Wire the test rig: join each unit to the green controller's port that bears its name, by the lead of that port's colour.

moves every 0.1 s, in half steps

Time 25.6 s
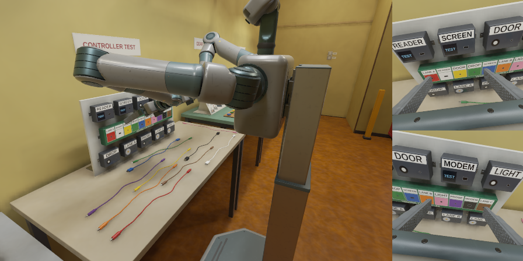C520 R459569555424550542549500587128e527475584 L425568494425550542549500587128e427502405

hold
hold
R504500503500502500500
R507506505499508498500e496516505 L502506499
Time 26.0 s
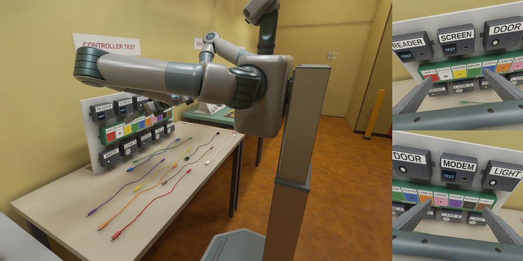C520 R459569555425550543549500587128e527475584 L425568494425550542549500587128e427502405

R511516512498518496500e489534508 L500516500499502498500
R521532522494532494500e484564516 L499532503497504495500
R529546532493544492500e479588520 L496546505495506491500
R537560539490554490500e474592514 L496556505493506488500
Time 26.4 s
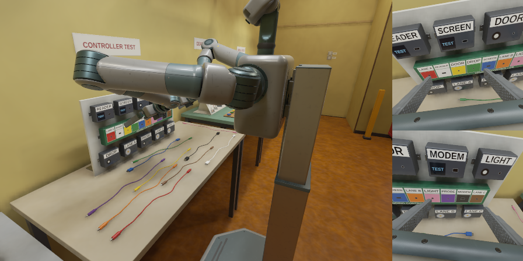C520 R463575559436554554565500576128e524484586 L424574495427553543551500586128e427504404

R541564541487560489500 L493562504492506489500
R544566542484564488500 L496564505491508487500
R544566540484564488500 L495564503491508487500
R545566537483564489500e485544497 L497562504492508486500
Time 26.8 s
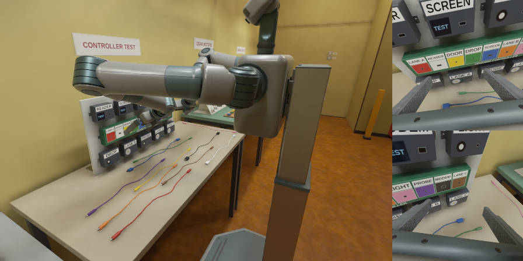C520 R469586566463564568588501547128e520496587 L423585496433561543554500584128e427508402

R544566535482562492460e491542500 L497562504492508486460
R543564533481562494460e496544505 L496564505491508487460
R543564533481562494460e506552515 L496562505491508487460
R543564533480564497460 L494562506491508487460
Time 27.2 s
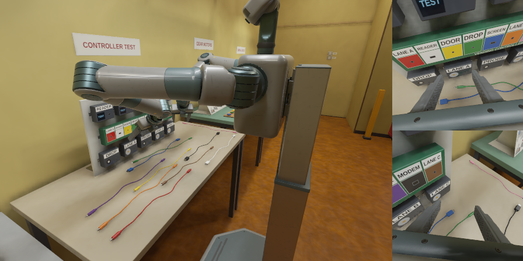C520 R476598572492572569599500512068e519504588 L422597496440568542558500581056e426511402

R544566531479564500460 L496564505490508485460
R541564530480564502470 L494564506490510485465
R540564528481562503500 L492564507491508487500
R539564526482562505500 L490564508491508487500
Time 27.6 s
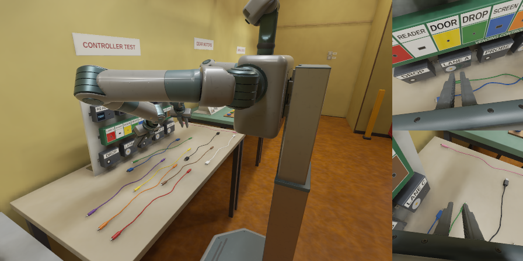C520 R483609577516580558597500474023e523514592 L420608498448575541562500578013e426515402

R539564526483562507500 L489564508492508489500
R537562525483560507500 L486562508492508489500e501540506
R533558523486558508500 L486560508492506490500
R526546518490546508500 L489548506493506492500
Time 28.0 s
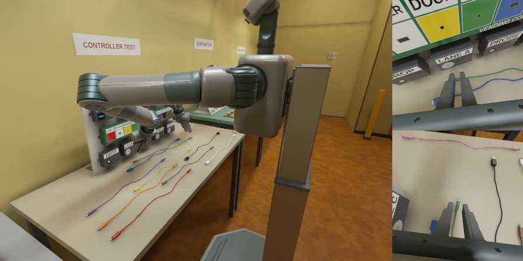C520 R489620582530585543582500442023e529522597 L418619499455580539565500576013e426520403

R518534513494534506500 L493534504495504496500
R511518508 L498518501
R506506503
hold
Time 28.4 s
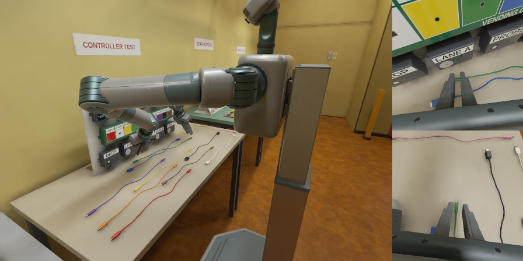C520 R490623583533587537575500433023e532525598 L417622500457582538566500575013e426522404

hold
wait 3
L499498498
R501498497
hold
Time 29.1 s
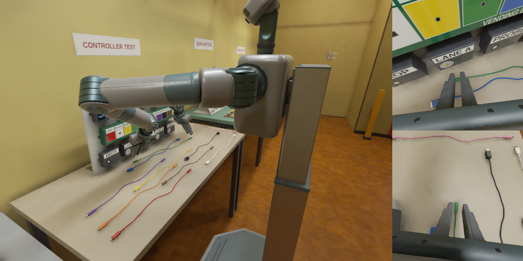C520 R491623583533587537575500434023e532525598 L417622500457582538566500575013e426522404

hold
hold
L498506501500498500500
L495512503500496500500
L489524508500494500500
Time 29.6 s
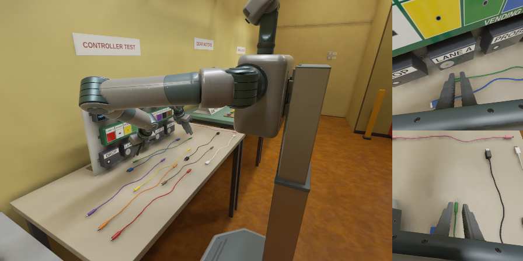C520 R490623583533587537575500434023e532525598 L416623500456582538566500575013e426523405

L484532513500492500500
L481538515
L483536514
L489530508
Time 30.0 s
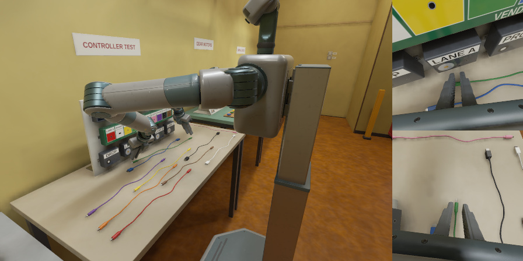C520 R490623583533587537575500434023e532525598 L413630502455582536563500578013e427528409

R502498499500502500500 L495522503
L509512491
L523506480
L535502472
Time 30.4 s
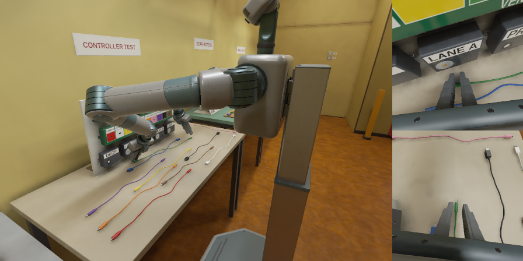C520 R490623583533587537574500433023e532525598 L414633502455582536563500578013e427530408

L541500466
L545498466
L544496467
L538488470
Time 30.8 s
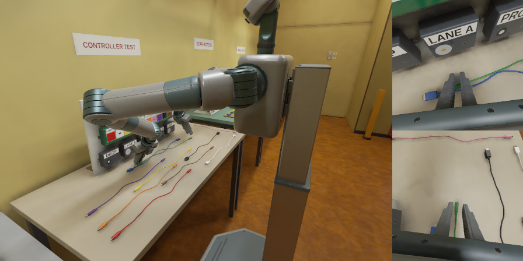C520 R490623583534587537574500433023e532526598 L420632496455582536563500578013e427532404

L532480476e498486488
L521474484
L511472492499498498500
L504478495499492498500
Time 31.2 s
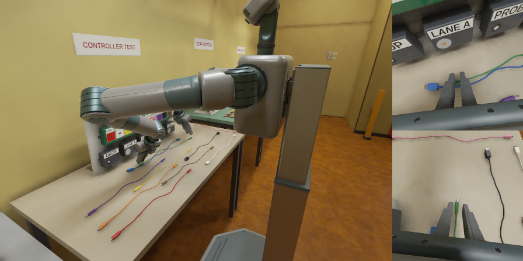C520 R490623583534587537574500433023e532526598 L424629493455582536563500578013e427529402

L503486496499482498500
L503492496499466498500
L503494496499450498500
L504492495499438498500
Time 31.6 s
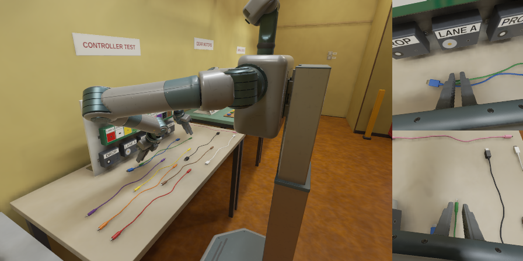C520 R490623583534587537574500433023e532526598 L424627493451583528549500587013e427531406

L505490493498432496500
L505490493498430496500
L507490492498430496510
L507490492499430498500
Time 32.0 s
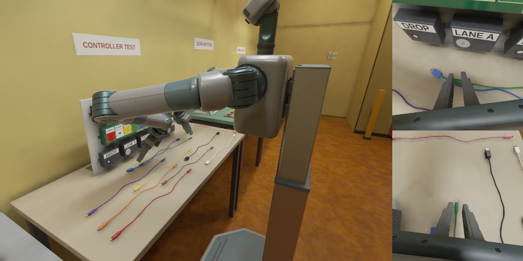C520 R490623583534587537574500433023e532526598 L425626492446584506510500599023e428535417

L510492492501430497500
L511492492501430497500
L512490493500428496500
L512490493500428496500
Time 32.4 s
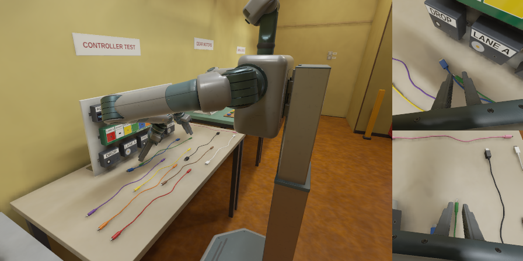C520 R490623583534587537574500433023e532526598 L426625491449585486474500597023e431540427

L512490493501430497500e514514547
L515492494503432496500e511496544
L513492495504438498500e507476546
L511492496502448499500e505466543
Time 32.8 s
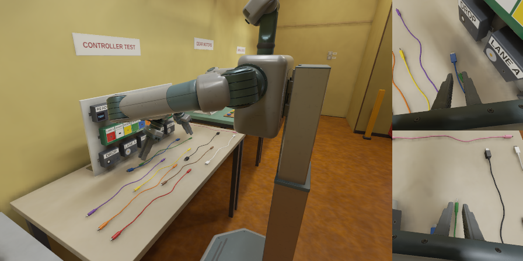C520 R490623583534587537574500433023e532526598 L428624490461586468437500578023e433540434

L508494498502462499500e504476528
hold
R501498497
L501498497500498500500
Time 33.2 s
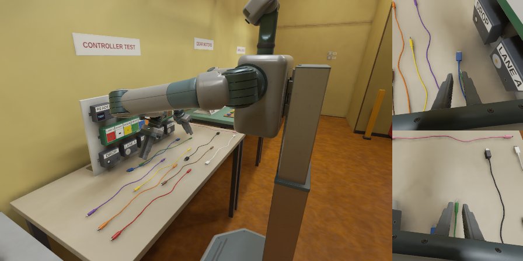C520 R490623583534587537574500433023e532526598 L429623490469587461422500563023e433536437

hold
hold
R503506501500496500500 L493506492501492502495
R504514503500492500500 L484514488501484502500
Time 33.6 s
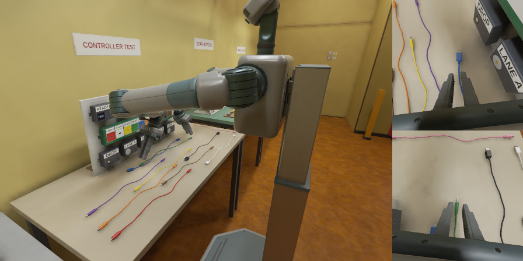C520 R491624583533587537575500434023e532526598 L428624489469587460421500561018e433537437

R505526504500486500500 L475524479501474502500
R505532504501484502500 L470532478500470500500
R505532502 L476534481500474500500
R503526501501492502500 L488532491
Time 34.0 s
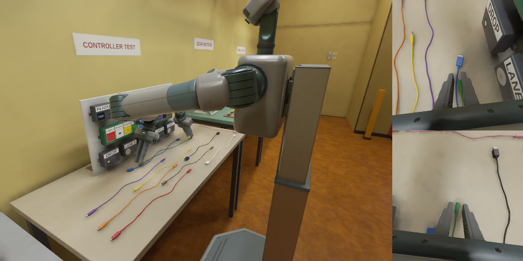C520 R491629584530587540580500440023e533528598 L424629486476586456412500548018e434540436

R502520499500496500500 L498522501
R502514499 L508514510
L510506515
R502502499 L513502520
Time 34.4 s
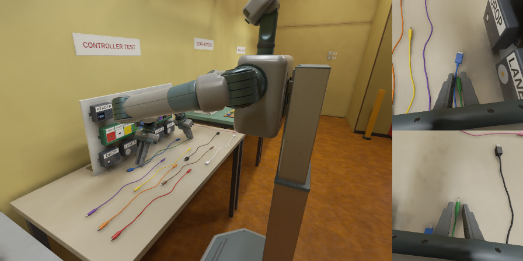C520 R491632584530587540580500441023e532530598 L424632488476586456412500547018e435542438

R502502499 L512500521
R501502497 L511498519
R501504497 L509498513
hold
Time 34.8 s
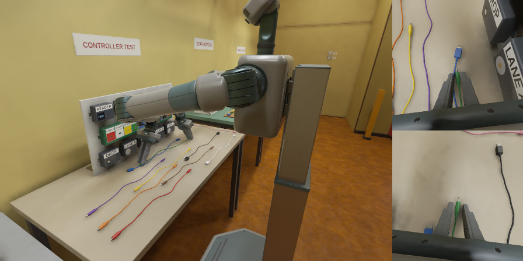C520 R491633584530587540580500441023e532531598 L426632491476586456412500547018e436543442

R502502499 L503498501
hold
hold
R501498497500500500477 L502498499500498500482
hold
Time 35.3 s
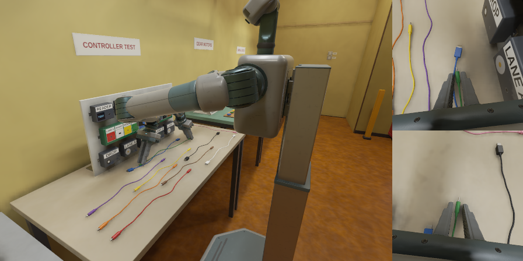C520 R491633584529587540580500441023e532531598 L426632492476586456412500547013e436543442

hold
L501498497
hold
R502490499 L503490496500502500500
R504480498 L507480496
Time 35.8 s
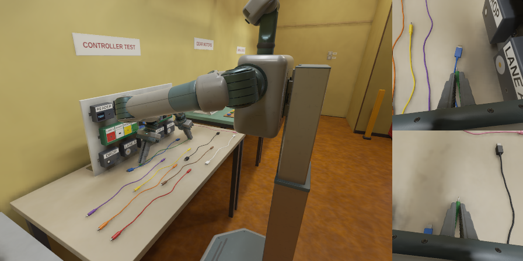C520 R491633584530587540580500441009e532531598 L426632492477586455411500546010e436543442

R507460496 L523462492500504500500
R515442494 L545448487501504502500e488460495
R526426490500502500500e515454515 L575436479500504500500e485438494
R538422486 L598430471e488418507
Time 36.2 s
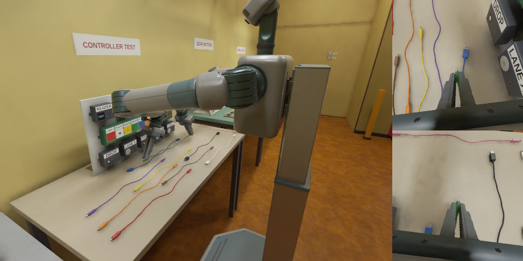C520 R494623583529587540580501440009e535526600 L435623490475587457413499549010e434537441

R549424482 L617430468499500498500e493412517
R560432481 L626434463499496498500e501420527
R573444479 L632442462499494498500e505444527
R585456472501498497500 L635450458e511454533
